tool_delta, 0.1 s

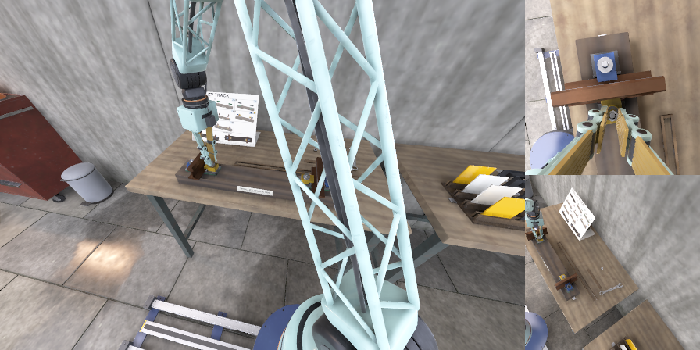R -234 466 633, 0 100 0, 46 0 89, 18. Base. Head -20 42. Camera 597, 0 66 75, 100 0 0

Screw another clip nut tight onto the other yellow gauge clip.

R500500500500500524490 B500500500
